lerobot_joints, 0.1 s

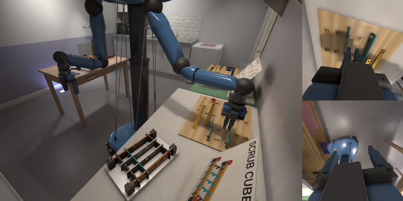R joints 4 -4 119 0 -115 -4, 395 -237 953, 0 0 -100, 0 -100 0, 94. L joints 70 34 60 0 -94 -72, 267 735 920, 0 -1 -100, -2 -100 1, 13. Torso joints 773. Base. Camera 916 615 1400, -77 -37 -53, -44 90 1
{"right_j1.pos": 3.9, "right_j2.pos": -3.9, "right_j3.pos": 119.3, "right_j4.pos": 0.0, "right_j5.pos": -115.2, "right_j6.pos": -3.9, "right_grip.pos": 100, "left_j1.pos": 70.3, "left_j2.pos": 34.1, "left_j3.pos": 60.0, "left_j4.pos": 0.3, "left_j5.pos": -94.4, "left_j6.pos": -71.6, "left_grip.pos": 14, "t1.pos": 773.2, "forward.pos": 0.0, "left.pos": 0.0, "turn_left.pos": 0.0}

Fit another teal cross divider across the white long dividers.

{"right_j1.pos": 3.9, "right_j2.pos": -3.8, "right_j3.pos": 119.2, "right_j4.pos": 0.0, "right_j5.pos": -115.2, "right_j6.pos": -4.0, "right_grip.pos": 100, "left_j1.pos": 72.5, "left_j2.pos": 36.6, "left_j3.pos": 52.8, "left_j4.pos": -0.2, "left_j5.pos": -89.5, "left_j6.pos": -76.6, "left_grip.pos": 14, "t1.pos": 773.2, "forward.pos": 0.0, "left.pos": -0.1, "turn_left.pos": 0.0}
